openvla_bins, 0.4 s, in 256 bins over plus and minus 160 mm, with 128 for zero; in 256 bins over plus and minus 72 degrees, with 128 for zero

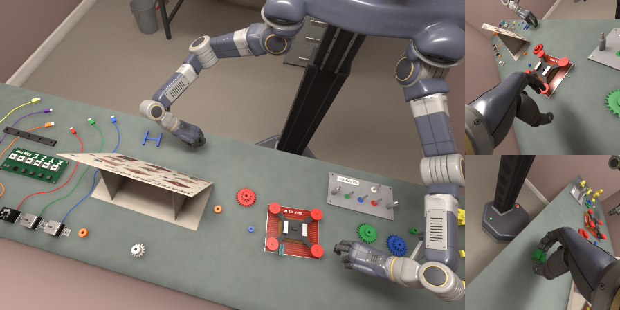R -165 -55 1035, -4 47 88, 99 10 -1, 35, tips 15 21 124, 24 71 125, 6 71 125, -10 40 66, -21 39 60. L 362 309 764, -3 47 88, 85 48 -22, 54, tips 15 -12 124, 24 -81 125, 6 -81 125, -10 -40 66, -21 -39 60. Base. Camera 921, 3 -47 -88

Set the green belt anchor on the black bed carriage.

128 128 129 128 128 128 63 128 132 128 128 125 128 128 124 128 128 128 128 128 128 128 128 128 128 128 128 128 143 128 128 128 128 128 128 128 128 128 128 128 128 128 128 128 128 128 128
